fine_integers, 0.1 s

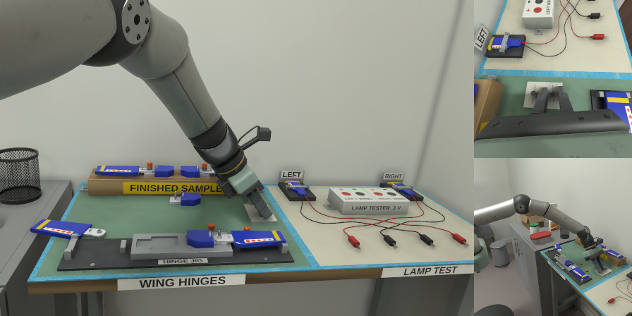R 651 -476 22, 8 -61 -79, -99 -12 0, 20. Base. Camera -27 -258 356, 93 -21 -30, -19 -98 9
65069,-47590,2231,19621,-17398,6774,2002,0,0,0

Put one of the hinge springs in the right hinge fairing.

65054,-47568,2282,19624,-17393,6785,0,2,-1,0
